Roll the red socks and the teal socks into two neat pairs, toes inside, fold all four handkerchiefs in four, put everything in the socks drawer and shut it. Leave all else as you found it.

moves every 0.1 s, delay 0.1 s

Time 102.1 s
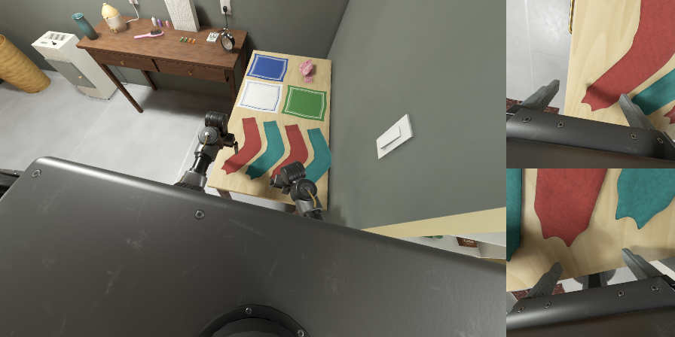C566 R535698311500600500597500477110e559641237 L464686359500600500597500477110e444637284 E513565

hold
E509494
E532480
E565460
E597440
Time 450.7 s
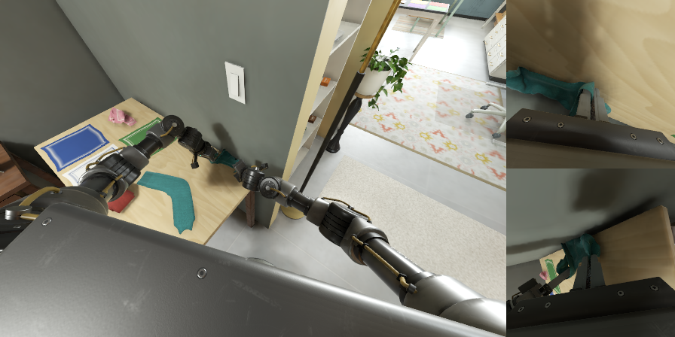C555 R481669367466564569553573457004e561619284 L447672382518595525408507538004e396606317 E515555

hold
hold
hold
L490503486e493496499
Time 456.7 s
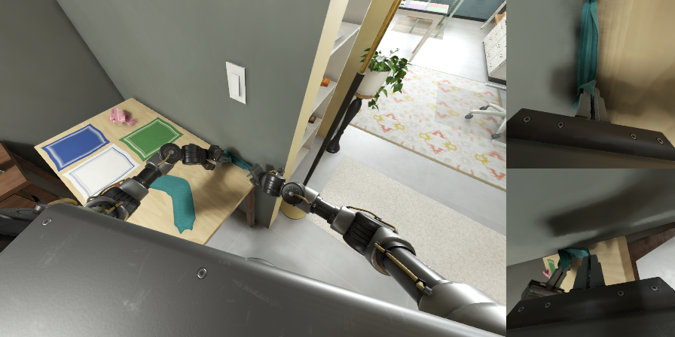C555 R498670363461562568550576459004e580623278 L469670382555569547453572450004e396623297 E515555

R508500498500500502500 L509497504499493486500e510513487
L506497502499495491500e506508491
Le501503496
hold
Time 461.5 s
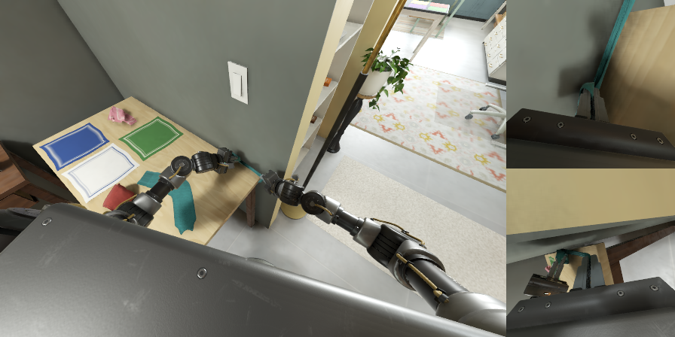C556 R511669353457560567548578461004e597624268 L481669380555562556469578445004e406631288 E515555

L518495484
R517500487 L518495484
hold
hold
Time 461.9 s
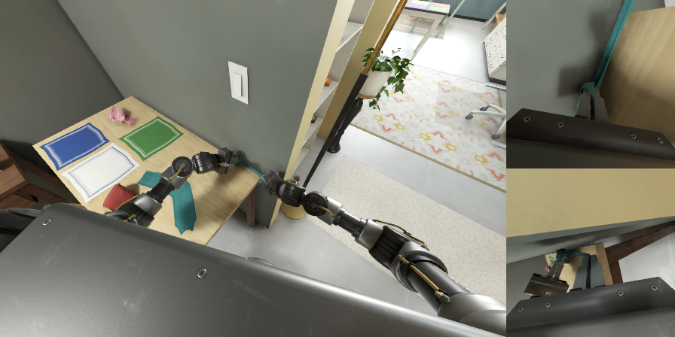C556 R512670352457560567548578461004e598624267 L481669379555562556469578445004e407631287 E515555

R517500487 L518495484
R519500485 L520495482
R520500484 L522495481500506499500
hold
hold
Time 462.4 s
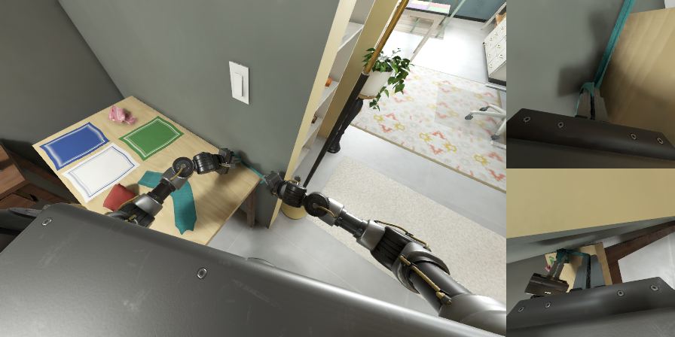C556 R514670351457560567548578461004e600624265 L483669379554562556469577445004e409632287 E515555

R521500485e509498496 L523494480
R523500483e510498496 L525494479
Re507499496
hold
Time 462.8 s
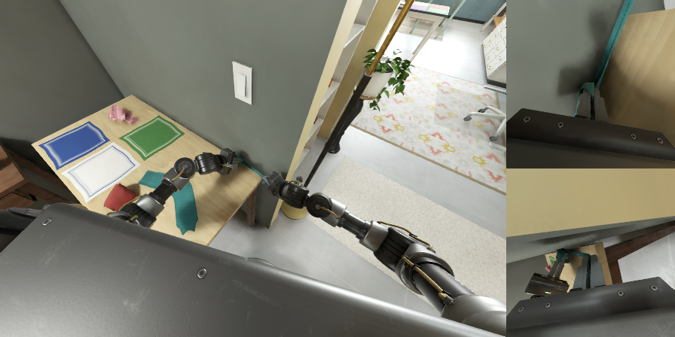C556 R517669350457560567548578461004e606624264 L486669377554562557470577444004e413632285 E515555

hold
L525495480
hold
R520502486 L523495481
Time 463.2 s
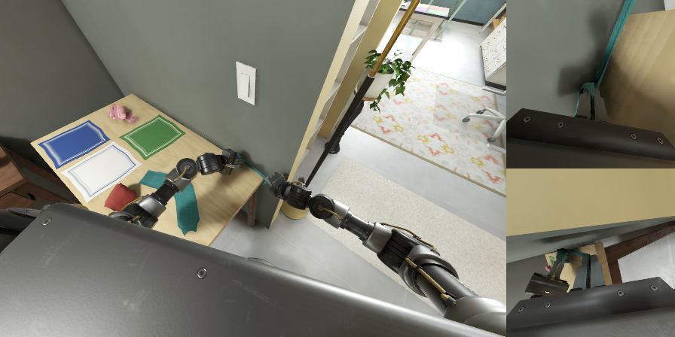C556 R520670349457560567548578461004e610624262 L489670377554562557470577444004e417633285 E515555

R517502488 L520494483
R514501489 L517494484
R512500491 L515495486
R510501492 L513496488
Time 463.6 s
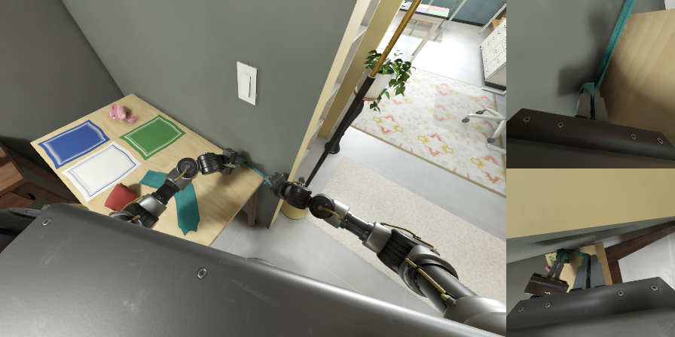C556 R520670350457560567548579461004e609624262 L489669377554562556469577444004e417633286 E515555

R508501493 L511496489
R507501493 L510495489
R507500492
L509496488
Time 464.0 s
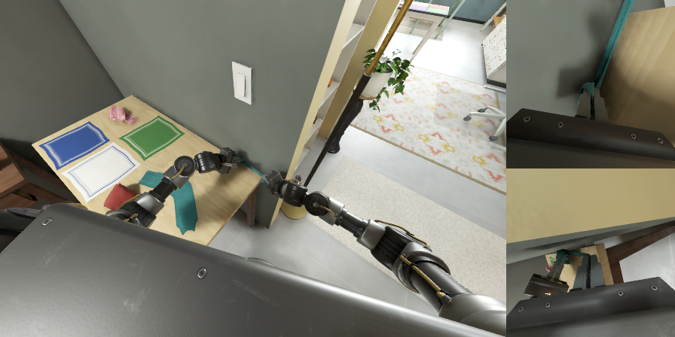C556 R514670353457560567548579461004e600624266 L484669379555562556468577445004e410631288 E515555

R506500491
hold
hold
R510499491 L512496489
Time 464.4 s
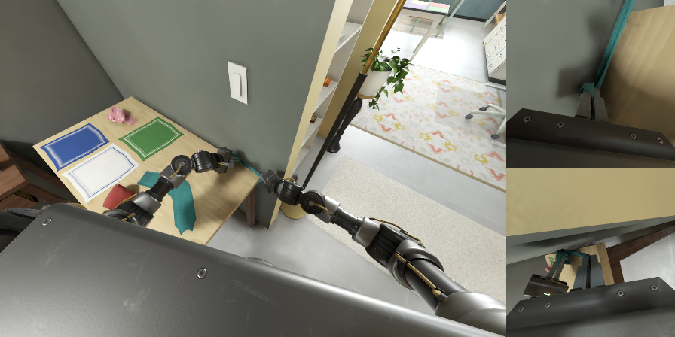C556 R511670354458561567548578460004e596624269 L481669380556562555469578445004e406630289 E515555

R506499495 L508496492
R499500500e493498507 L502496495
R495499503e490498509 L499496498
R493499504e488498508 L497496500
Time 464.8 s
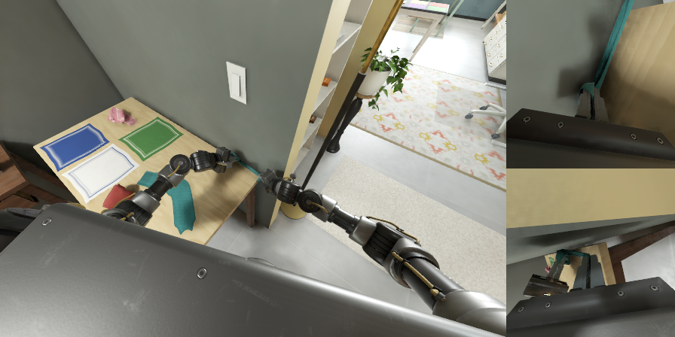C556 R507670356458561567548578460004e592624271 L478669381556562555468578445004e404630290 E515555

R492499506e487498508 L495497502
R491499506e487498508 L493498503
R494500503 L495498502
hold
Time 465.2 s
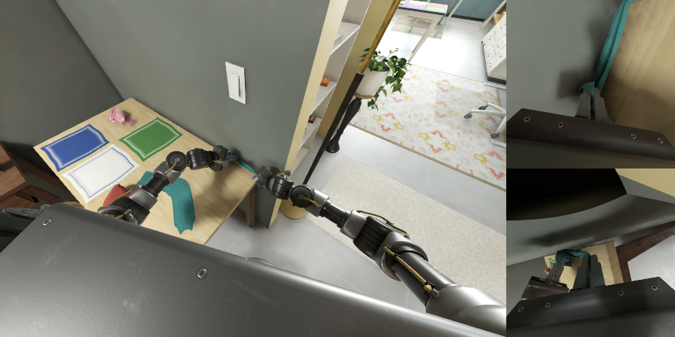C555 R502670360459561567549577459004e584623276 L474668384558561554467578446004e401628293 E515555

R501499499 L500498499
hold
hold
R510500492
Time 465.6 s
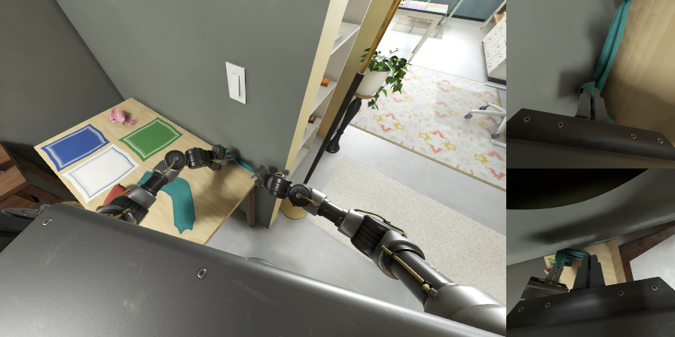C555 R501670361459562567549577459004e584623276 L474668385558561554467578446004e401628294 E515555

R519499485 L502499499
R525500482 L503499499
R524500482e524501487
R518501487
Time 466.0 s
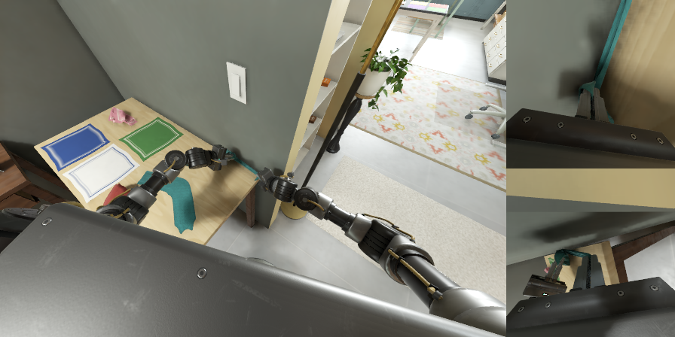C555 R507669356458561567548578460004e593624271 L474668384558561553467578446004e401628293 E515555

R512501492
R511501492
L503497498
hold
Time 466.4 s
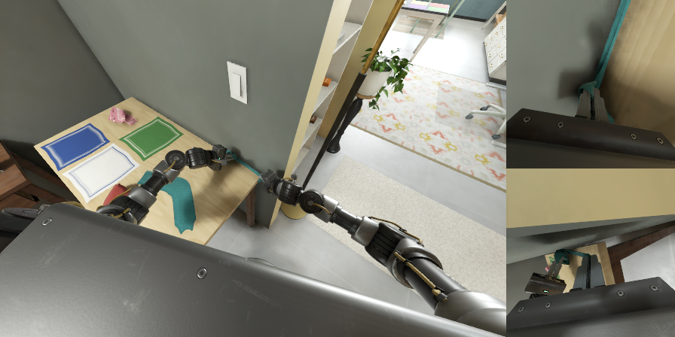C556 R509669355457560567548578460004e594624270 L475668384558561553467578446004e402628293 E515555

hold
R516501489
R520501485
R518501486 L501497497
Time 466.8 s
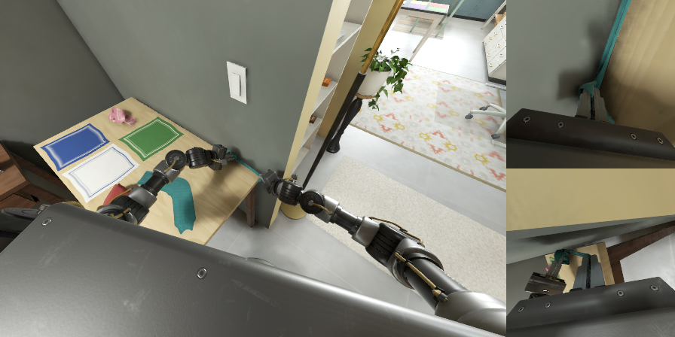C556 R511669354457560567548578461004e596624269 L475668384558561553467578446004e402628293 E515555

hold
hold
L503497497
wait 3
L504496496
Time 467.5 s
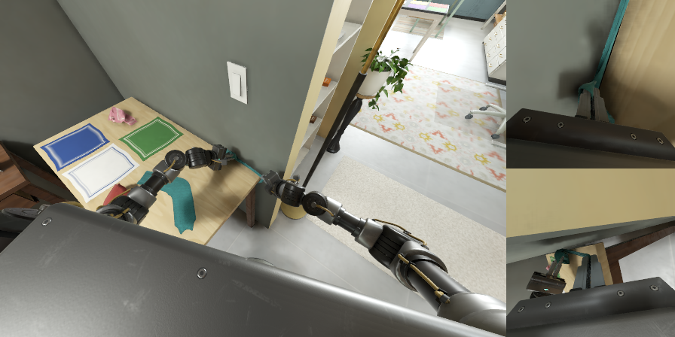C556 R511669353457560568548579461004e596624268 L475668384558561553467578446004e402627293 E515555

L506495495
hold
hold
L503497496
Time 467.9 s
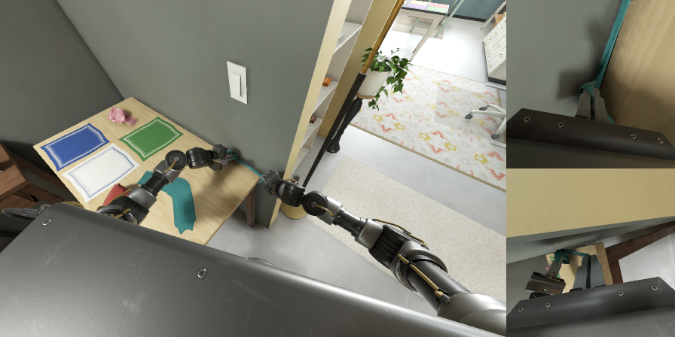C556 R511669353457560568548579461004e597624268 L475668383558561553467578446004e402628292 E515555

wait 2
R518502486
R520502485
R519502485
hold
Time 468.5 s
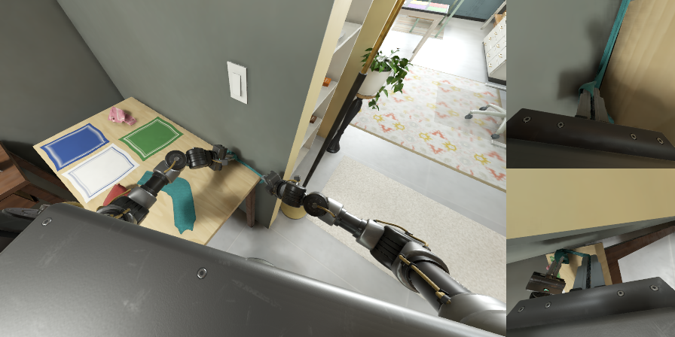C556 R512669352456559568547579461004e598624267 L475668383558561553468578446004e402628292 E515555

hold
hold
R519502486
R521502484
hold
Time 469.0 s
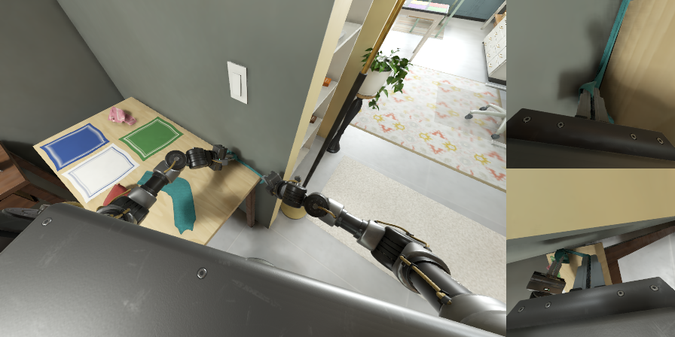C556 R513669352456559568547579462004e599624267 L475668383558561553468578446004e402628292 E515555

hold
hold
R520502484
R522502483
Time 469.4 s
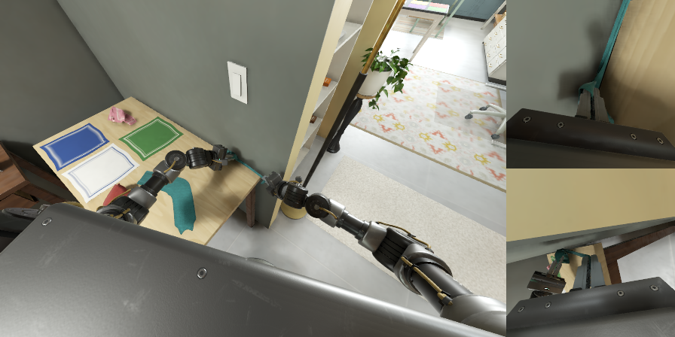C556 R513669351456559568547579462004e599624266 L475668383558561553468578446004e402628292 E515555

hold
R520503485
hold
hold
hold
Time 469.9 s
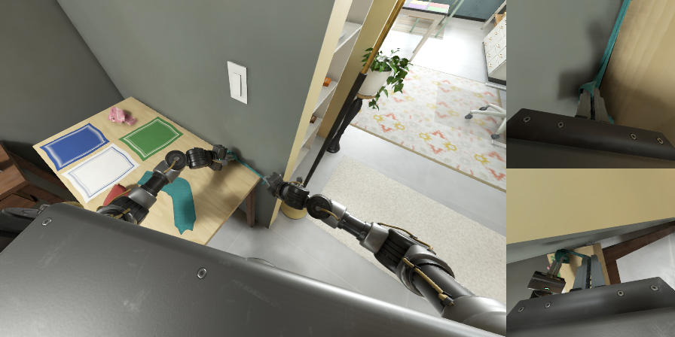C556 R514669351456559568547580462004e600624265 L475668383558561553468578446004e402628292 E515555

R512502490 L507496494
R506502495e498497505 L510496492
R502502498e494497508 L511496491
R499502500e492498508 L511496490
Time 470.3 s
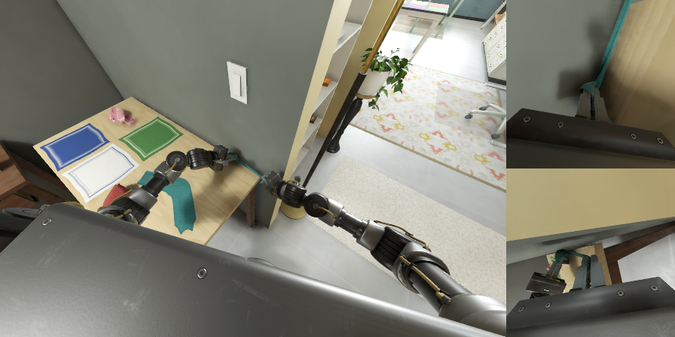C556 R511669354457560568547579461004e596624269 L477668383558562554468578446004e403628292 E515555

R496501501e490499507 L511497490
R494500502e489499507 L512497490
R498499500e494499505 L511497490
R502499497 L509498491500502499500
